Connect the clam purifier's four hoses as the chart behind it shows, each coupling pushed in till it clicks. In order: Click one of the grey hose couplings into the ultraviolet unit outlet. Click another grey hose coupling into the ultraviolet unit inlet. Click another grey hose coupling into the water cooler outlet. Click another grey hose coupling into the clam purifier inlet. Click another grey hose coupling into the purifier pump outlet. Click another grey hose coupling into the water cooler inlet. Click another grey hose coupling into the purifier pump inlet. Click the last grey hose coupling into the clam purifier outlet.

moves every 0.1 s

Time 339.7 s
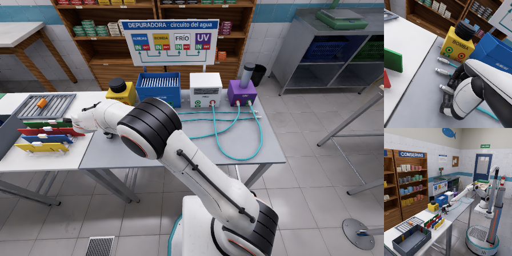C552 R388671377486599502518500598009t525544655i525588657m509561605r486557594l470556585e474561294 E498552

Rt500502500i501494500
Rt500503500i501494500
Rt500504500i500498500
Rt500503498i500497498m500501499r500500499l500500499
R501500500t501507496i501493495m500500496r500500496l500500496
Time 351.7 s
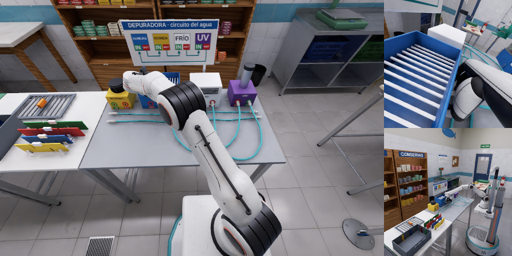C552 R463662418500596529600499503016t524540655i524593657m509562605r486558593l470555584e489566316 E498552

R501497498
R500494495
R500490492
R501487491500498500500
R502486489499494500500
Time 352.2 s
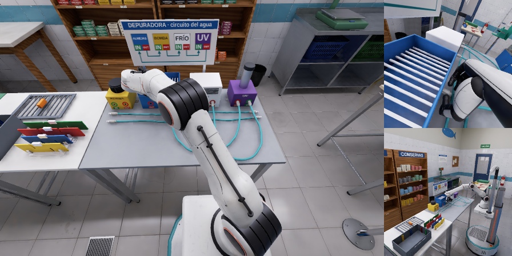C552 R463659415500596529600499504016t524540655i524593657m509562605r486557594l470555584e490563313 E498552

R503486486498489499500
R503488484498484498500
R503492483498481498500
R503495482497479497500
R502496482497477497500
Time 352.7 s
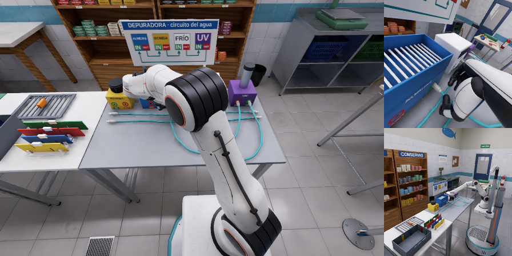C552 R464654406495597524592496539016t524540655i525593657m509562605r486557594l470555584e496550302 E498552

R502496482497477497500
R503496482497477497500
R503495483497477498500
R503495483497477498500
R503496482497478498500
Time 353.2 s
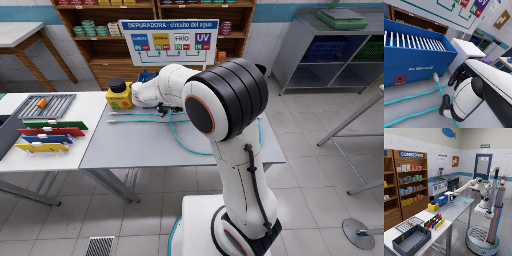C552 R464652396491599515565494576016t524540655i525593657m509562605r486557594l470555584e506539290 E498552

R503496482497478498500
R503496483497477498500
R502496483497477498500
R502496483497477498500
R502495483497477498500
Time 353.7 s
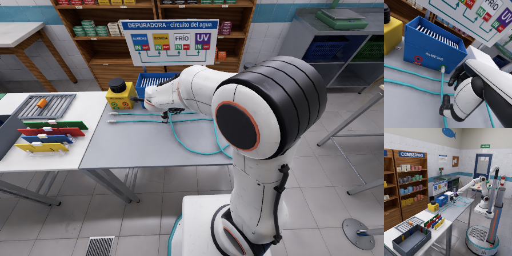C552 R465651386492600505526497597016t524540655i525593657m509562605r486557594l470555584e516533280 E498552

R503496485497480498500
R502496488498483499500
R501497491498487499500
R502498494498492499500
R501499497499496500500
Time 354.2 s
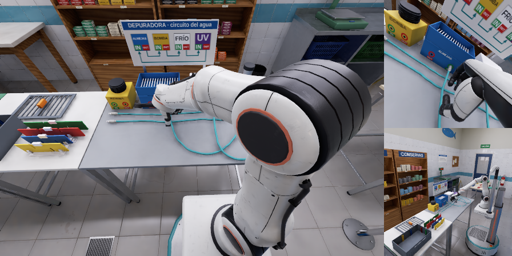C552 R465650381495600500500500600016t524540655i525593657m509562605r486557594l470555584e522531275 E498552

R501499498
hold
hold
hold
B500503500
B501511500
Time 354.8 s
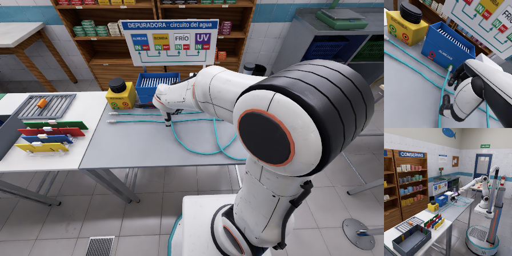C552 R465650380495600500500500600016t524540655i525593657m509562605r486557594l470555584e522531274 E498552

B503523500
R499500500 B504534500
B505543499
B506552499
B506558499
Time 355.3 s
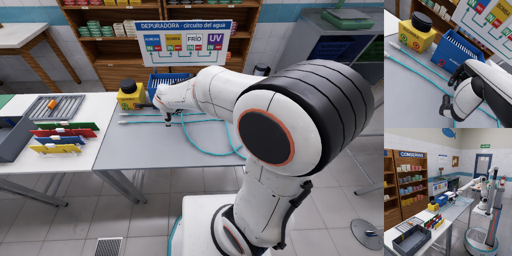C552 R465650381494600500500500600016t524540655i525593657m509562605r486557594l470555584e521531274 E498552

B507562499
B507564499
B507564500
B507563500
B507559499
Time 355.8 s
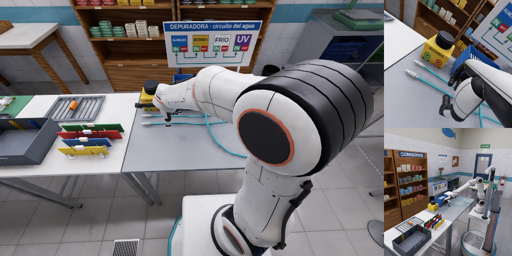C552 R465650381495600500500500600016t524540655i525593657m509562605r486557594l470555584e522531274 E498552

B506553499
B505546500
B504537500
B503526499
B501515499
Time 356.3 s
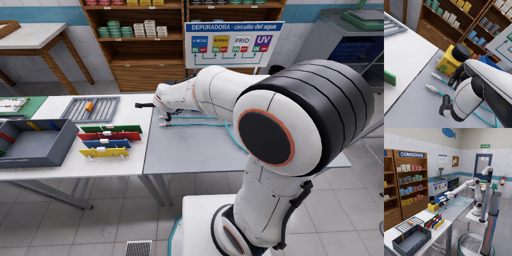C552 R466650381495600500500500600016t524540655i525593657m509562605r486557594l470555584e522531274 E498552

hold
hold
hold
hold
R500501501
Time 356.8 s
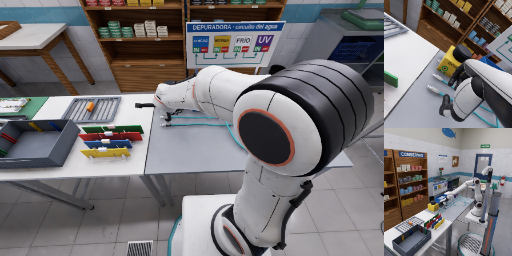C552 R465650381495600500500500600016t524540655i525593657m509562605r486557594l470555584e522531274 E498552

R501504502
R501508504
R501512506
R500516509
R500519510500499500500
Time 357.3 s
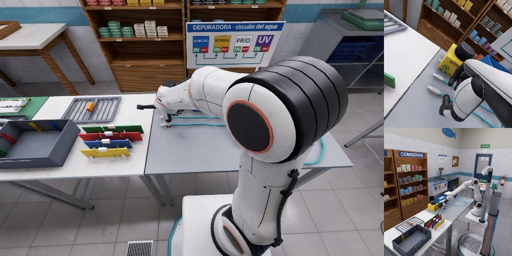C552 R465656384495600500500500600016t524540655i525593657m509562605r486557594l470555584e519533280 E498552

R501517509
R501513508
R500508505
R500505503
hold
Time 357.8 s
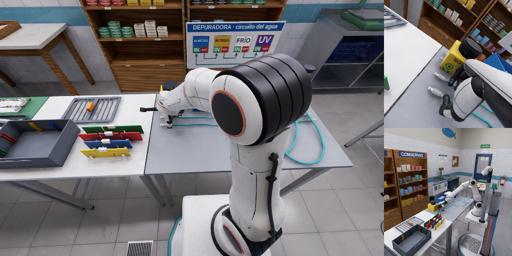C552 R465663388495600499499501600016t524540655i525593657m509562605r486557594l470555584e516535286 E498552

hold
hold
hold
R499500498
R496502496500499500500
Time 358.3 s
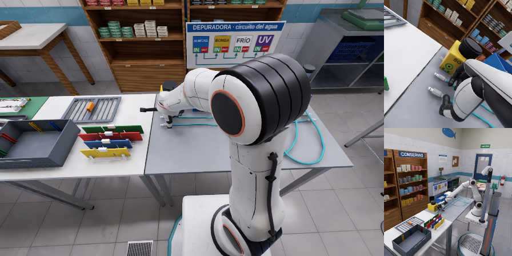C552 R464663388495600500499500600016t524540655i525593657m509562605r486557594l470555584e516535286 E498552

R491506493
R488508491
R490509492
R494509493500499500500
R498508494
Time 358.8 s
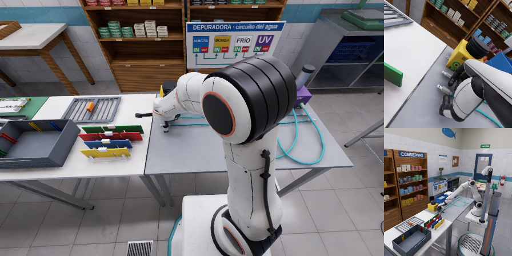C552 R459668384495600499498500600016t524540655i525593657m509562605r486557594l470555584e513536287 E498552

R501506495
R501505497500499501500
R501505500
R501504502
R501502503501500500500
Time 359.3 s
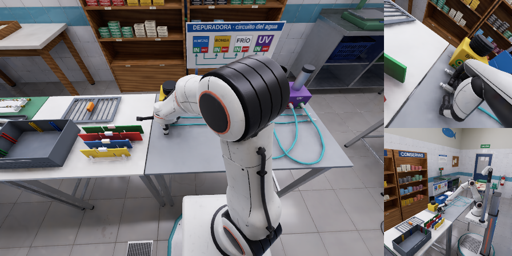C552 R459671383495600499496501600016t524540655i525593656m509562605r486557594l470555584e512537289 E498552

hold
hold
hold
Rt500505500i500496500
hold
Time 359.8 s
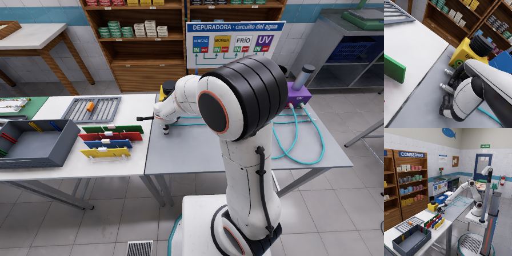C552 R459671384495600500496500600014t524541655i525592656m509562605r486557594l470555584e511537289 E498552

Ri500496500
Rt500502500i500496501
Rt500502500i500496501
Rt500502500i501496500
Rt500503500i501495500
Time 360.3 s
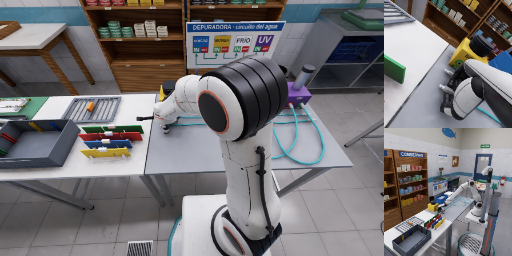C552 R459671384495600500496500600006t524546655i525585657m509562605r486557594l470555584e511537289 E498552

Rt500504500i501495500
Rt500501499i500499499r500500499
Rt501505497i501496497m500500497r500501497l501500498
Rt501508495i501492495m500499495r500500496l501501496
Rt501509496i501491496r500500496
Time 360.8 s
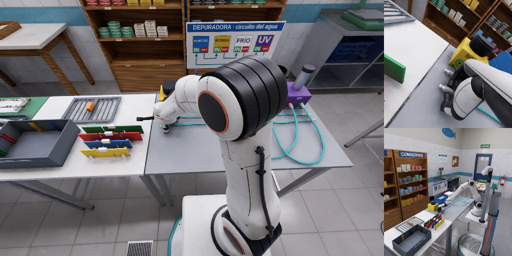C552 R459672384495600500496500600004t525548654i526584656m509562604r486557592l470556583e511537289 E498552

Rt501509496i501491496m500500495r500500496l501501496
Rt501509497m500500495r500500496l501501497
Rr500500496l501501497
Rm500500496r500501496l500501497
Rm500500496r500501496l500501497
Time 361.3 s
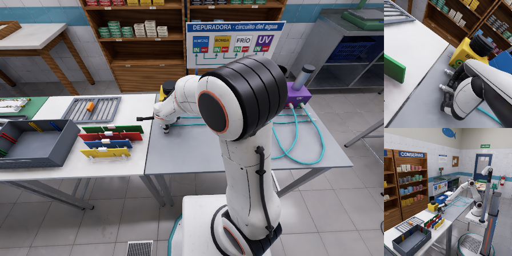C552 R459672384495600500496500600002t525548654i526583656m509561596r486557586l470557577e511537289 E498552

R501498500t501512495i502488495m500500496r499501496l500501497
R501496500t501513494i502487494m500501496r499501496l500501497
R501493499t502514494i503486494
R501489498500500501500m500502498r500502498l500501498
R501484495500500503500
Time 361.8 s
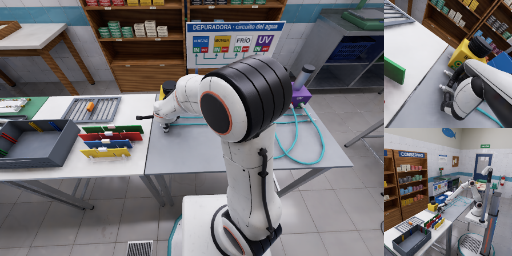C552 R459669384494600500496500600003t524549654i526582656m509563590r486559580l469559573e512536287 E498552

R502479493500501505500
R502472489499501507500m500501499r499502499
R502466486499501509500
R502461483500502512500
R502456481500503514500
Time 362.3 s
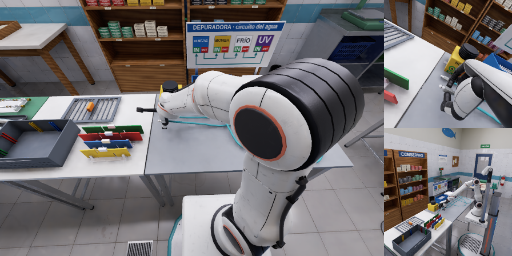C552 R459653378479598501499499600003t524549654i527582656m509564589r485561579l469560572e523531274 E498552

R501452481500503515500
R499448481500504516500
R499445483501505515500
R498441484501506515500
R497440485501506514500
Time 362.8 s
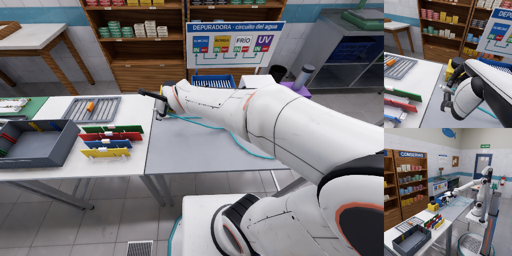C552 R457627370455589506508497600003t524549654i527582656m509564589r485561579l469560572e538530250 E498552

R496439487501506514500
R496438488501507514500
R497438488501507513500
R497437487502507513500
R496437488502507514500
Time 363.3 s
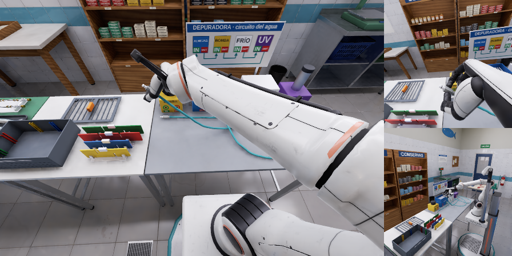C552 R455589363433572519523497597003t524549654i527582656m509564589r485561579l469560572e550535232 E498552

R497438489502506513500
R499438490502506513500
R501437490503506513500
R502437491504506512500
R504439492504505511500
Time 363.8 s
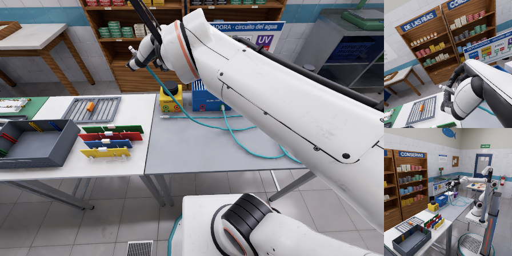C552 R454558358422555530535498594003t524549654i527582656m509564589r485561579l469560572e558540226 E498552

R506437493505505511500
R508438494506505511500
R508438494506505511500
R509439495505505510500
R509438495506505510500
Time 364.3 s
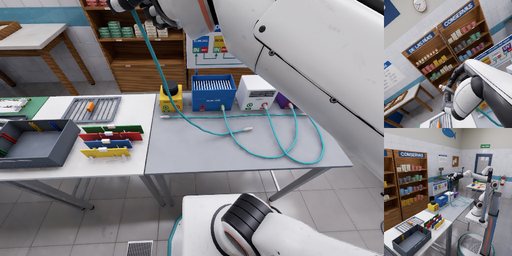C552 R458519354416533544545498589003t524549654i527582656m509564589r485561579l469560572e563541226 E498552

R508440495506505510500
R508439495506505511500t503514495i501486493
R509438495506505511500
R509438495506506511500
R510440495506506510500
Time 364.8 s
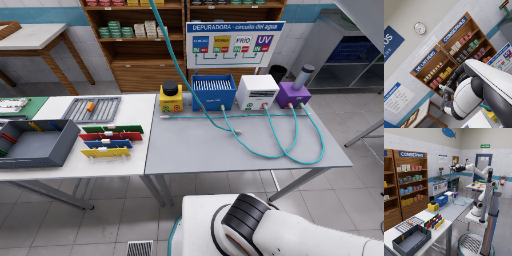C552 R463484352417512554555498584003t525549654i526582656m509564589r485561579l469560572e563539232 E498552

R512443496506506510500
R518448499506507509500
R524454502506508508500
R532461504505509506500
R539468507504511505500
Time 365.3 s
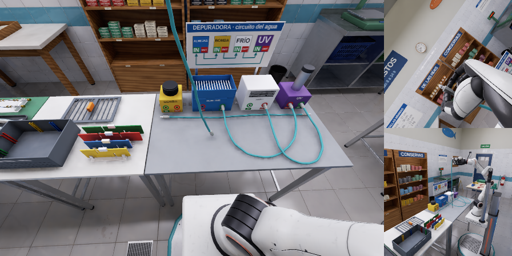C552 R474456352425495566566499575003t525549654i526582656m509564589r485561579l469560572e558536237 E498552

R547474510503512504500
R553481513502514503500
R558485514502515502500
R559487516502515501500
R560488516501516501500
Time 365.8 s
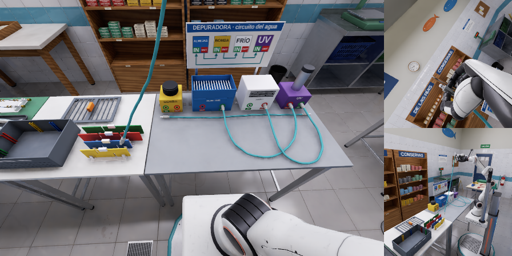C552 R504445359442488581582499558003t526549654i526582656m509564589r485561579l469560572e550535231 E498552

R560490515501516501500
R561491513501516501500
R561493511501515501500
R560495508500515501500
R560497506500515501500
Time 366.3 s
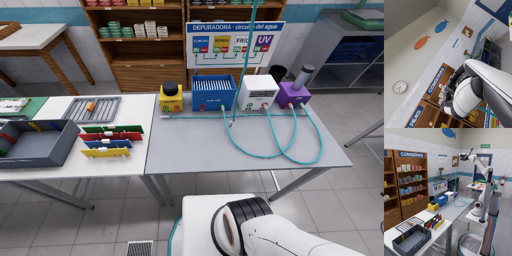C552 R536440365465486593594499535003t525549654i526582656m509564589r485561579l469560572e536534230 E498552

R559498504501514501500
R559500502501513501500
R559502500501513500500
R558503500501513500500
R559503499501514501500
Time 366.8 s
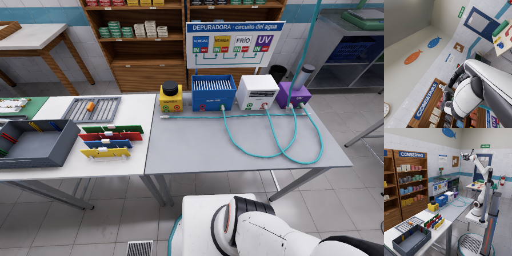C552 R565440366483484597599499517003t525549654i526582656m509564589r485561579l469560572e525533234 E498552

R559502499501514501500
R558502499501513501500
R558502499501513501500
R558503499501513501500
R558503499501513500500
